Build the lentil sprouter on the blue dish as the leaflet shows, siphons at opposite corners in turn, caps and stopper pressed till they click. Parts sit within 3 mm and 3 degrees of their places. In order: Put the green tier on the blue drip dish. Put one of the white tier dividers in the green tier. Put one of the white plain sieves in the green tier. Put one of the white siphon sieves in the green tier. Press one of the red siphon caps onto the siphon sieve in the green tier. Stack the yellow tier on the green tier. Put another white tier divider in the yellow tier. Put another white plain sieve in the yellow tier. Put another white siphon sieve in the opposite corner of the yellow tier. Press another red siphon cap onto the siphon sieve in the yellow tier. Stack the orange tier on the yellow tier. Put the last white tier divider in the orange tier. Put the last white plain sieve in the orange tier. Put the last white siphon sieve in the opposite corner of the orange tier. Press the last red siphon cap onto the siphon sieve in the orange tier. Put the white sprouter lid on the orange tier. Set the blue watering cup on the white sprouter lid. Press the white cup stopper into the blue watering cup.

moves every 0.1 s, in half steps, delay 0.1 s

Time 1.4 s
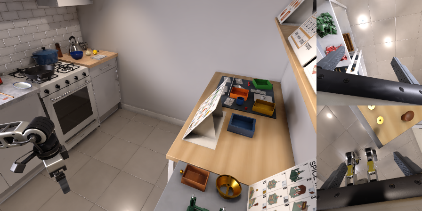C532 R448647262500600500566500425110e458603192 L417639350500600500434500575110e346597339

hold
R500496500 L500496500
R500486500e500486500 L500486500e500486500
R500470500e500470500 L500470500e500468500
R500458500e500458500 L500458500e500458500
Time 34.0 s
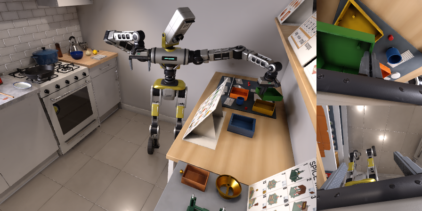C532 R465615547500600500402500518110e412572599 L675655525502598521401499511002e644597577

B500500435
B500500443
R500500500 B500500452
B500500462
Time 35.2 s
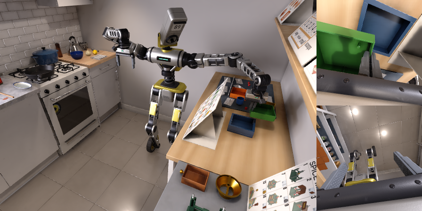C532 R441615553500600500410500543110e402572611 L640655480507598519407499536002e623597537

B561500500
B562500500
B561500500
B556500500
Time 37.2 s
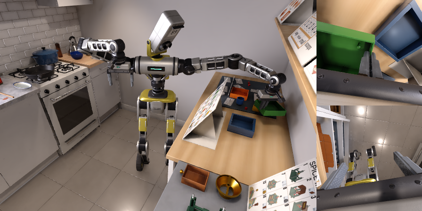C532 R455615482499600500400499501110e395572521 L665655499498598520400500493002e626598548

L499498499 B500500538
R497500500 B500500524
L497498497 B500500510
R497500500 L499498496502502499500
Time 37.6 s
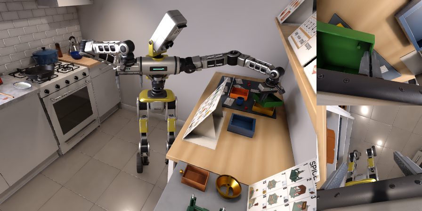C532 R462615478499600500400499493110e399572512 L671655513497598520401500485002e628598559

hold
hold
L500498500500500500500
hold
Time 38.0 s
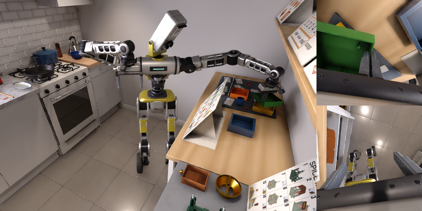C532 R462615479500600500400500493110e399572513 L670655512497598520401500486002e627597558

hold
L490494488502496499500
L479492474502490499500
L461492449500478497500
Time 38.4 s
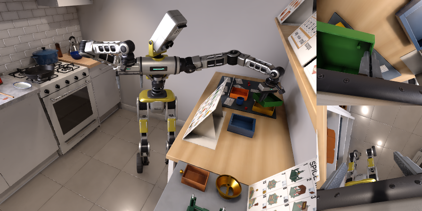C532 R462615479500600500400500493110e399572513 L668654509496598521402500482002e627596556

L442494426499464498500
L428502412500446500500
L422510404500432500500
L421516399499428498500
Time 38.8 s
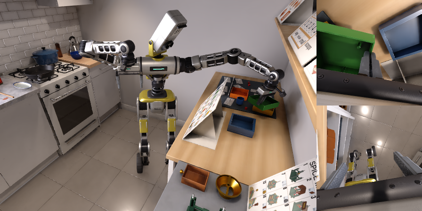C532 R462615479500600500400500493110e399572513 L654655491489598518416500446002e623591542

L422522401499428498500
L428528409500438500500
L440530420500454500500
L459526443499472498500
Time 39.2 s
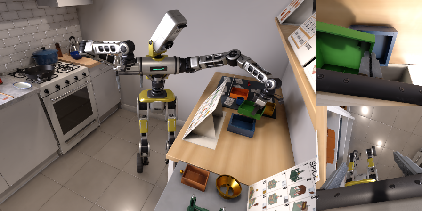C532 R462615479500600500400500493110e399572513 L640660473483598512445501417002e617591528

L476518468499486498500
L490508488500494500500
L497502497
hold
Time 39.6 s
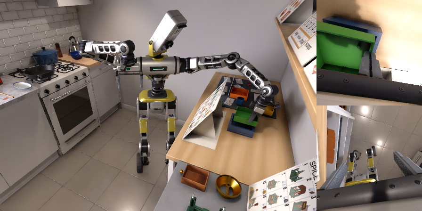C532 R462615479500600500400500493110e399572513 L635664467482598510454500411002e615592525

hold
L490500498
L479504494
L479508494503502500500
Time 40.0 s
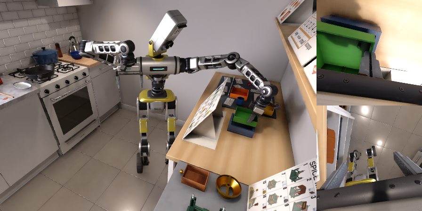C532 R462615479500600500400500493110e399572513 L632665466482598510453500412002e615592525

L485510497
L492512499502500499500
L498514501
L501512502
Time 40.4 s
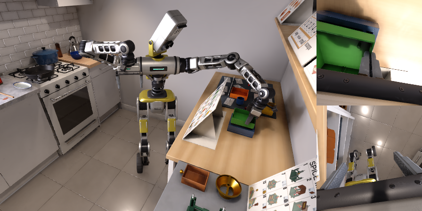C532 R462615479500600500400500493110e399572513 L631668465483598510453501412002e614592524

L500510500
L500510500
L500510500
L498510501
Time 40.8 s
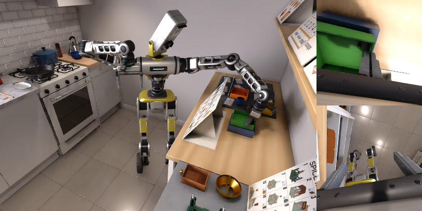C532 R462615479500600500400500493110e399572513 L631670465483598510453501412002e614593523

L498510501
hold
L500504503
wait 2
L500500500
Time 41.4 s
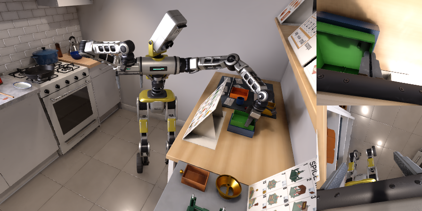C532 R462615479500600500400500493110e399572513 L631671465483598510453501412002e614594523

hold
hold
hold
L500498500
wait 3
L500500500500500500516
hold
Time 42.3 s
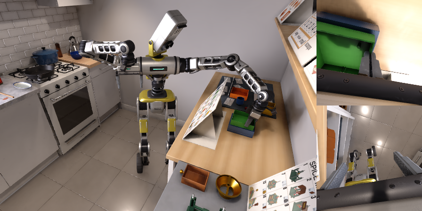C532 R462615479500600500400500493110e399572513 L631671465483598510453501412002e614594523

hold
hold
L500498500
L498486501498500501500
L498472504
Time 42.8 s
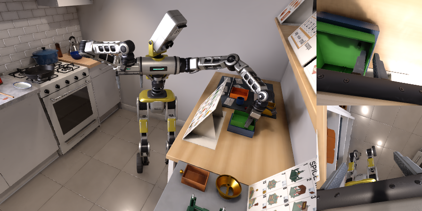C532 R462615478500600500400500493110e399572513 L631669465482598510453501412018e614593523

L501462517
L509456536500498500500
L518464573499490498500
L523478598499484498500
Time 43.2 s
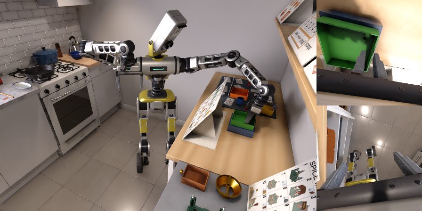C532 R462615478500600500400500493110e399572512 L632662471483598509454500411018e618587535

L519490590500484500500e542512608
L515496573502484499500
L513500564502484499500
L512500565500484497500e510506572
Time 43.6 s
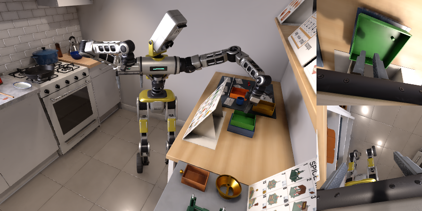C532 R462615479500600500400500493110e399572512 L636659489483598506466500406018e626591556

L514500568500482497500e495476563
L517498569500480497500e487462557
L517498571502478499506
L519502587500472497500
